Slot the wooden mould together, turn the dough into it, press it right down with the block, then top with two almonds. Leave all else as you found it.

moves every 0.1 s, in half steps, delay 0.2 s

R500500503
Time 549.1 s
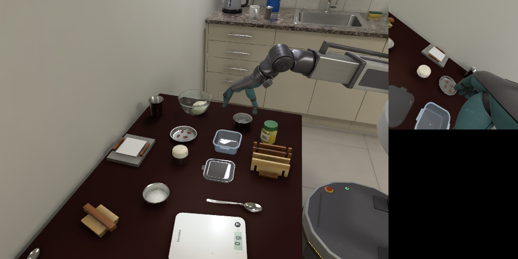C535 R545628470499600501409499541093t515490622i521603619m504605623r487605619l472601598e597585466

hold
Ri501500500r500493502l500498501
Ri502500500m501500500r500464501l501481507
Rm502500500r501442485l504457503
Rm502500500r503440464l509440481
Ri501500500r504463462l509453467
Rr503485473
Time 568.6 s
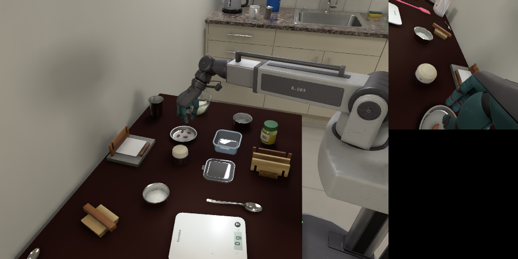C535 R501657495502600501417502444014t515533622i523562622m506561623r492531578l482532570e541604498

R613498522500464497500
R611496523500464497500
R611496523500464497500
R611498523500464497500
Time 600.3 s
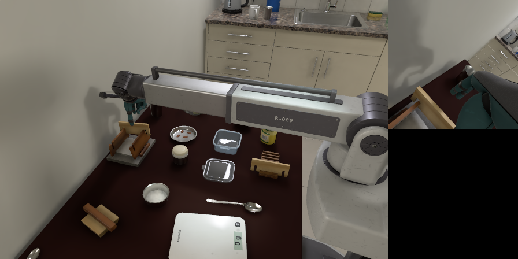C535 R442652493499600499501501600072t515504622i524591623m506591623r492531579l482532570e468602455

R500500500500464500500
R500500500500464500500
R500500500500462503500
R502500499500462503500
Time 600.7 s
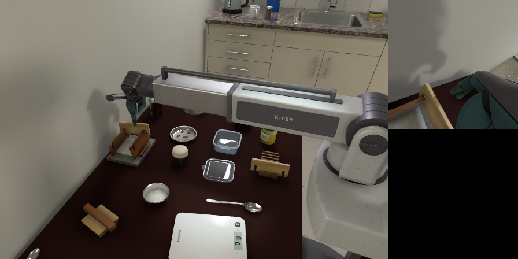C535 R442653492500600499474500596072t515504622i524591623m506591623r492531579l482532570e475602456

R500500500501462502500
R500500500500462500500
R500500500500464500500
R500498500501464502500
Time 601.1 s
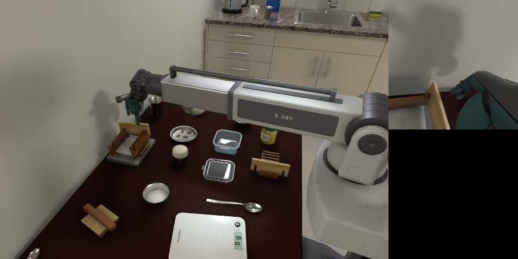C535 R442653492499600500448500585072t515504622i524591623m506591623r492531579l482532570e482602458

R500500500500462503500
R500500500498462501500
R500500500500462500500
R500500500500462500500
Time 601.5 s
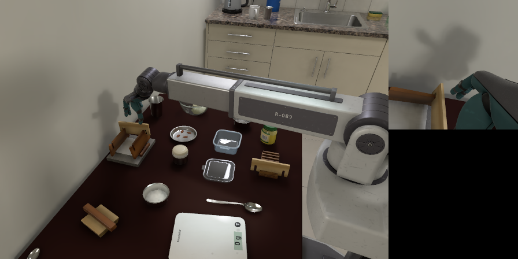C535 R442652492499600500429499571072t515504622i524591623m506591623r492531579l482532570e487602462

R500500500500462500500
R500500500501462502500
R500500500501464502500
R500500500498464501500
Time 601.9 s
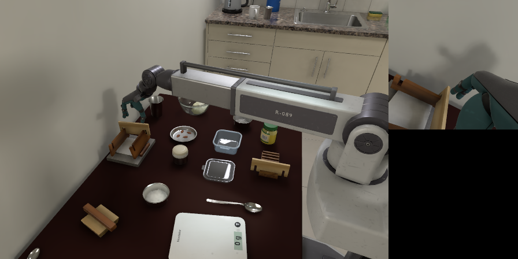C535 R442652491499600501411499546072t515504622i524591623m506591623r492531579l482532570e490602468

R500500500498468501500
R500500500500474500500
R500500500500484500500
hold
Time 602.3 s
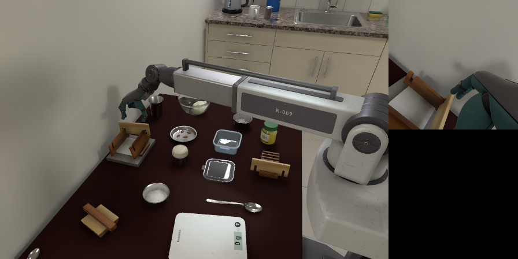C535 R442652491498600501403498523072t515504622i524591623m506591623r492531579l482532570e492602474

hold
hold
R492514506500498497500
R485528509500496497500
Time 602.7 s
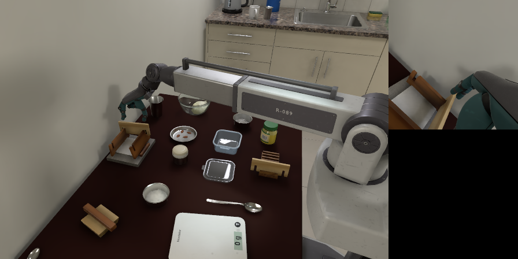C535 R442652491498600500402498518072t515504622i524591623m506591623r492531579l482532570e492602475

R489528506
R500520500500500500500
R509516498500502500500
R509518498
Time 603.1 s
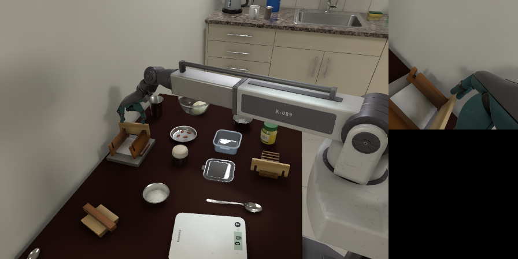C535 R440657492500600500401500516071t515505622i524591623m506591623r492531579l482532570e489605477

R508516497500502500500
R506520498501504502500t501499500
R506520498500502500500
Rt502499500
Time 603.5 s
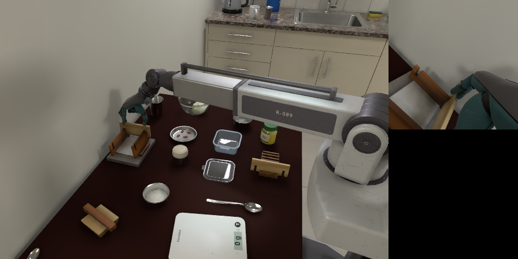C535 R442658491499600501402499518071t514505622i524591623m506591622r492531579l482532570e491607476

R500516500
Rt502499500
hold
R500512500m500499502
R502510499498502494500
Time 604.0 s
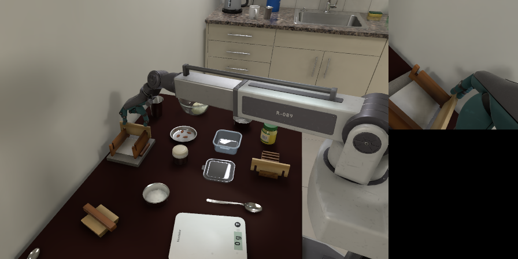C535 R443659491498600502402497518073t515504622i524591623m506592622r492531579l482532570e492608475

R503510498499504496500
R505512496498504497500t499500500
R506512495496504495500t499501500
R506512495498504494500m500497501
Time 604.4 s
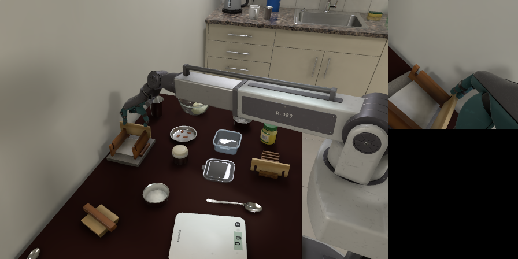C535 R443659491498600502402497520073t516503622i524591623m506592623r492531579l482532570e492608474

hold
R502512499m501496501
hold
hold
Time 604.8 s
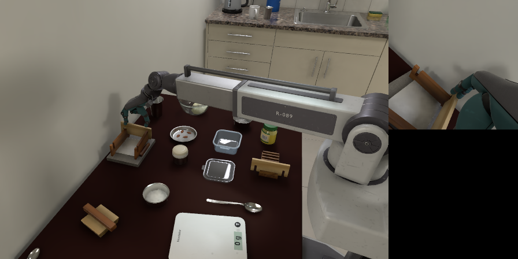C535 R444659490498600502403497522073t515504622i524591623m506592623r492531579l482532570e494608473

hold
R500510500m501499500
R502508499
R504508499m501500500
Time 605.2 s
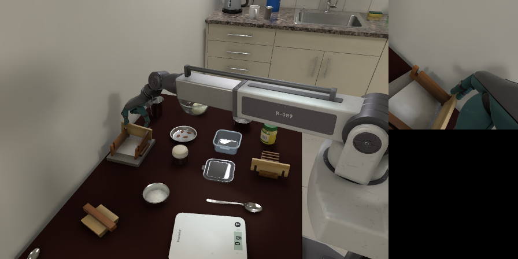C535 R444659490498600502403498522071t515504622i524591623m506590623r492531579l482532570e494608473

R504508499498500497500
R506506498m501502501
R506506498
Rm500501500
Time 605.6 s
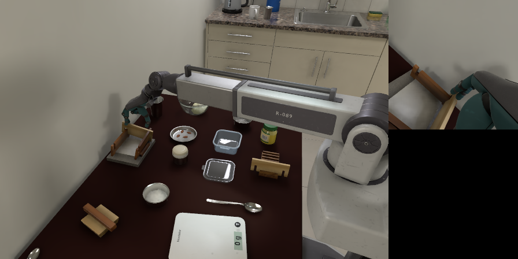C535 R445659490498600502403498522071t515504622i524591623m506589623r492531579l482532570e494608473

hold
hold
R503506500
R507506499
R509506498
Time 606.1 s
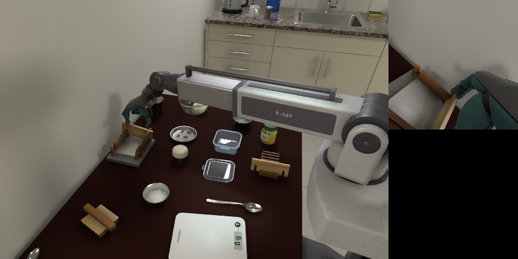C535 R446659489499600502402498522072t515504622i524591623m506591623r492531579l482532570e495608472

R507504499
R504504499
hold
hold
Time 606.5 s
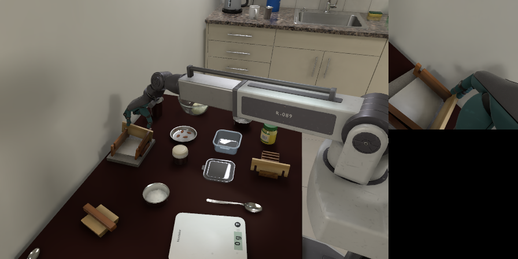C535 R447659489499600501402499522072t515504622i524591623m506592623r492531579l482532570e496608472

Rm500498501
Rt500502500i500498500
R504500492498500501500t500505500i500495500m500494500
R511500484501500504500t500508500i500492500m500491500
R517504479503500508500t500510500i500490500m500490499
R518508478503500510500t500509500i500490500m500490500
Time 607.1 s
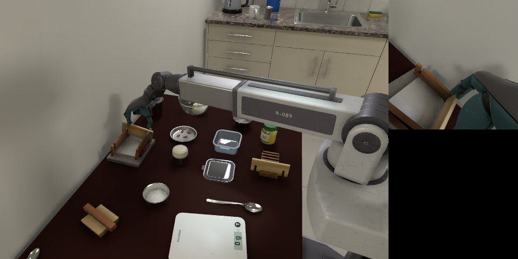C535 R447659488498600501402498522068t515506622i524588623m506590623r492531579l482532570e497608471

R520510477503500513500i500489500m500489500
R521512478504500515500t500505500i500489500m500489500
R521514478505500514500t500505500i500496500m500495500
R520514480504500512500t500506500i500497500m500495500
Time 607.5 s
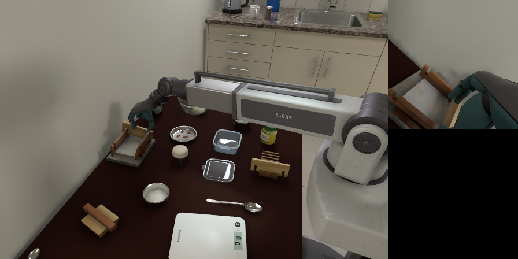C535 R451660484491600504403490522044t515517622i524576623m506576623r492531579l482532570e504611466

R517516482503500510500t499507500i500497500m500496500
R511520489502500509500t499504500m500497500
R504520495t500504500
R497522500t501506499i500498500m500497499r500500498
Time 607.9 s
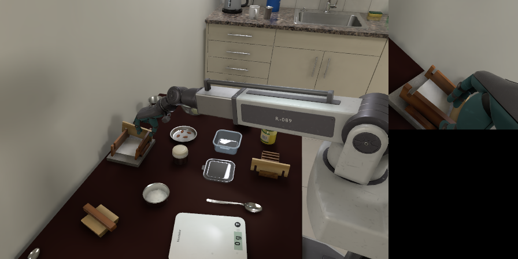C535 R455663479482598507404481521030t515523622i524569623m506568623r492531579l482532570e512616460

R494522502t500501500i500500501m500499500r500500499
R495520504t500503499i500499500m500499500
R497512502t500499500i500501500m500501500
Rm500501500
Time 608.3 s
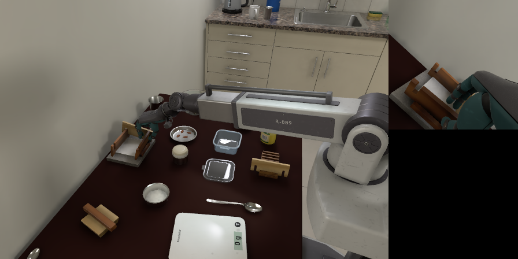C535 R455668479480598507405479521023t515529622i524567623m506566622r492532578l482532570e513620459

R500502500i500501500
hold
hold
hold
Rt500503500i500496500m500497500
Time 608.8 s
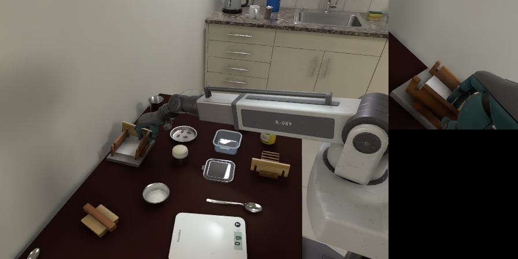C535 R454669479480598507405479521024t515528622i524567623m506567623r492532578l482532570e512621459

Rt500504500i500494499m500495500
Rt500504500i500494499
Rt500504500i500495499m500495500
Rt500503500i500498500m500495500
Rt500503500m500495500
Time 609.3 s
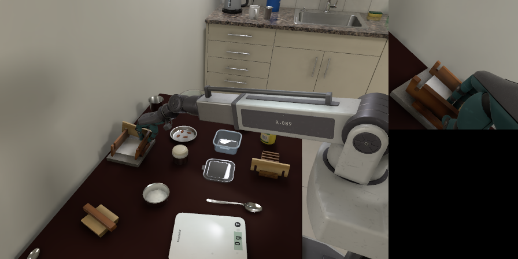C535 R454669479480598507405479521015t515532622i524561622m506562623r492532578l482532570e512621459

Rt500504500i500499500m500495500
Ri500497499m500495500
Rt499504500i500496499m500501500
Rt499499500m500501499
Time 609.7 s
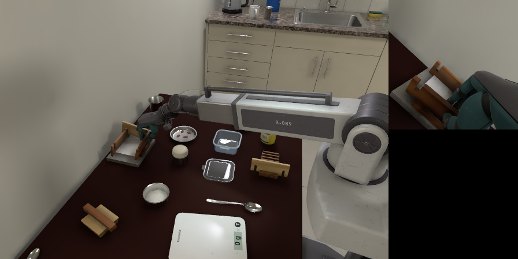C535 R454669479480598507405479521007t516536622i524559622m506557623r492532578l482532570e512621459

Rt500502499i500505501m500496498
Rt501509496i499501500m499492497r500499497l501500499
Rt502516494i499497499m499489496r500499496l501499496
Rt502517493i499494498m499489495r500499496l502499496
Rm499488495r500499496l502499496
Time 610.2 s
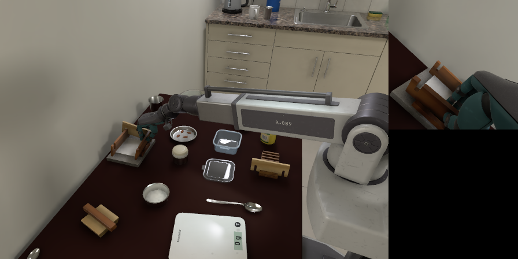C535 R454669479480598507405479521006t515537621i524560622m507556623r492531578l482532570e512621459

Ri499496499r500499496l501499496
Rr500499496l501499496
Rr500499496l501499496
Rr500499496l501500497
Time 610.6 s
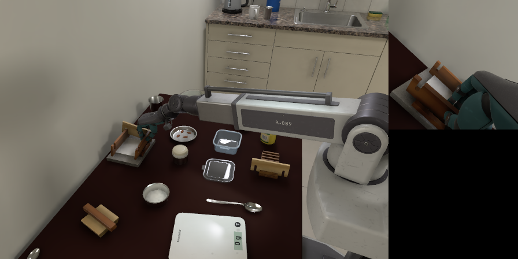C535 R454669479480598507405479521004t515539621i523558621m506556623r492530574l483531565e512621459

Rr500499496
R498498501499500498500t501515494m499488494r500499496l500501498
R498494501497502492500
R497490500494504489500r500500496l500501498
R499490498494504489500
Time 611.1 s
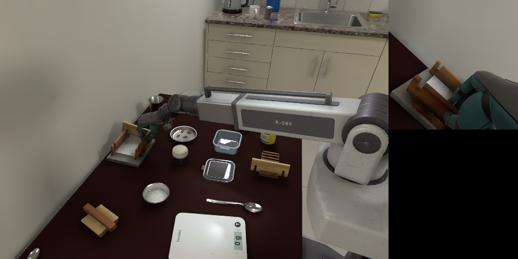C535 R454669479480598507404479521004t515539621i523558622m506556623r492528568l484530559e512621460

R499492498496504488500
R499494498496504488500r500500497
R499494498498504491500
hold
